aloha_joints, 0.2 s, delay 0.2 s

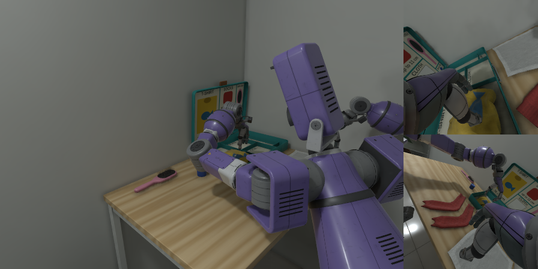R joints 147 91 -80 131 117 -76 -9, 374 -244 152, 0 0 -100, 58 82 0, 61, tips 15 9 125, 21 85 126, 4 85 125, -13 86 122. L joints 122 22 -63 80 75 -77 8, 639 4 118, 0 0 -100, -70 71 0, 60, tips 15 -9 125, 21 -84 125, 4 -85 125, -13 -86 121. Torso joints 247. Base. Camera -430 539 581, 90 -27 -33, -30 -95 -2
[2.132, 0.392, -1.100, 1.389, 1.311, -1.340, 0.140, 0.63, 0.015, -0.009, 0.125, 0.021, -0.084, 0.125, 0.004, -0.085, 0.125, -0.013, -0.086, 0.121, 2.566, 1.582, -1.390, 2.294, 2.043, -1.322, -0.164, 0.64, 0.015, 0.009, 0.125, 0.021, 0.085, 0.126, 0.004, 0.085, 0.125, -0.013, 0.086, 0.122, 0.247, 0.000, 0.000, 0.000]

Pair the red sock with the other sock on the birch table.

[2.133, 0.390, -1.101, 1.388, 1.310, -1.341, 0.141, 0.65, 0.015, -0.008, 0.125, 0.021, -0.085, 0.125, 0.004, -0.086, 0.125, -0.013, -0.086, 0.121, 2.566, 1.585, -1.391, 2.293, 2.044, -1.322, -0.168, 0.64, 0.015, 0.009, 0.125, 0.021, 0.085, 0.126, 0.004, 0.085, 0.125, -0.013, 0.085, 0.122, 0.247, -0.063, -0.029, 0.061]
